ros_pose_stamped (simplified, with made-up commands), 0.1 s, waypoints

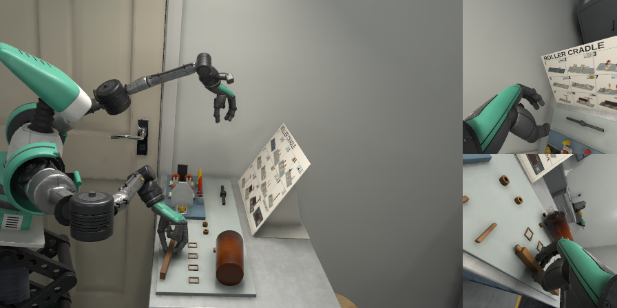R 404 -329 890, -17 -39 -91, 91 -42 0, 9, tips 15 34 124, 24 58 126, 6 58 124, -10 40 62, -21 39 56. L 684 33 1164, 0 0 -100, -90 -43 0, 37, tips 15 -21 124, 24 -73 125, 6 -73 125, -10 -40 66, -22 -39 59. Base. Camera 31 -1465 1648, 40 85 -35, 92 -39 10
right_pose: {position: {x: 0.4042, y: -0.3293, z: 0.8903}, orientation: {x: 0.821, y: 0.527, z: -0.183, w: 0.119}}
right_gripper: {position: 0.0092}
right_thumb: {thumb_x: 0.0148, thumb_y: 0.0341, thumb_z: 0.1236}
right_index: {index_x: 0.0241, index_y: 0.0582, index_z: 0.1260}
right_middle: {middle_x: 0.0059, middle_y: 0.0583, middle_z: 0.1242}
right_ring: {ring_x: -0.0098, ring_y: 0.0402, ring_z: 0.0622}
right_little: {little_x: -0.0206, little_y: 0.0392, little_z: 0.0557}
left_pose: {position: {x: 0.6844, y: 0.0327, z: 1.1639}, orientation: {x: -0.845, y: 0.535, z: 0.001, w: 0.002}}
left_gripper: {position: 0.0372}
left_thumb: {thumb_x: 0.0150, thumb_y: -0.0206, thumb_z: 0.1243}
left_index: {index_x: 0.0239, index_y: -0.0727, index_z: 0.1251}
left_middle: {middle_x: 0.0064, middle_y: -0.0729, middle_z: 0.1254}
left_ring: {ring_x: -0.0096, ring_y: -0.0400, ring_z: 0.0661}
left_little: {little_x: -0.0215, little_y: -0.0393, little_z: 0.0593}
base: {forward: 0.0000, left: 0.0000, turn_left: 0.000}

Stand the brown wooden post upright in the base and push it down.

right_pose: {position: {x: 0.4022, y: -0.3290, z: 0.8944}, orientation: {x: 0.821, y: 0.528, z: -0.182, w: 0.119}}
right_gripper: {position: 0.0010}
right_thumb: {thumb_x: 0.0181, thumb_y: 0.0605, thumb_z: 0.1122}
right_index: {index_x: 0.0207, index_y: 0.0421, index_z: 0.1191}
right_middle: {middle_x: 0.0050, middle_y: 0.0464, middle_z: 0.1193}
right_ring: {ring_x: -0.0097, ring_y: 0.0411, ring_z: 0.0575}
right_little: {little_x: -0.0211, little_y: 0.0403, little_z: 0.0525}
left_pose: {position: {x: 0.6841, y: 0.0331, z: 1.1645}, orientation: {x: -0.843, y: 0.538, z: 0.002, w: 0.003}}
left_gripper: {position: 0.0375}
left_thumb: {thumb_x: 0.0157, thumb_y: -0.0210, thumb_z: 0.1243}
left_index: {index_x: 0.0238, index_y: -0.0729, index_z: 0.1250}
left_ring: {ring_x: -0.0097, ring_y: -0.0400, ring_z: 0.0662}
left_little: {little_x: -0.0213, little_y: -0.0393, little_z: 0.0593}
base: {forward: 0.0002, left: 0.0001, turn_left: 0.000}
